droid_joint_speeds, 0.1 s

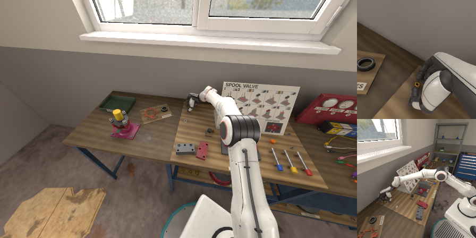R joints -35 55 59 28 38 -34, 666 583 15, -22 28 -93, 76 64 2, 12, tips 24 43 155, 25 90 156, 9 62 105, -14 57 94, -30 55 85. Torso joints 471. Base. Camera 7 205 687, 56 39 -73, 58 -82 0

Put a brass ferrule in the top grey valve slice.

[-0.01, 0.03, -0.03, 0.00, -0.01, 0.01, 0.91, 0.000, 0.000, 0.000, 0.000, 0.000, 0.000, 0.000, 0.000, 0.000, 0.000, 0.000, 0.000, 0.000, 0.000, 0.000, 0.000, 0.000, 0.000, 0.00]
